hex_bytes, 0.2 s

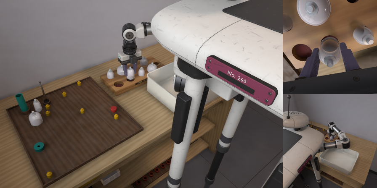R -51 688 995, 0 100 0, 87 0 50, 41. Base. Camera 1528, 1 64 77, 100 -1 0

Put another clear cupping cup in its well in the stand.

800802811800800800BA8800800800
